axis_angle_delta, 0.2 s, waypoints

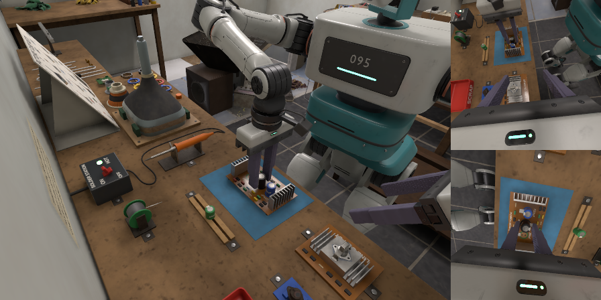R 426 -44 34, 0 0 -100, 99 -10 0, 33. L 400 198 135, -7 -64 -77, -99 11 0, 94. Base. Camera 822 253 517, -53 -57 -63, -73 68 0

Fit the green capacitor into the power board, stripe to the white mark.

right position: 0.2 0.1 3.7; rotation: 0.11 -0.08 0.99 1.0
left position: 0.1 0.0 0.0; rotation: -0.08 -0.40 -0.92 0.4
base: 0.0 0.0 0.0
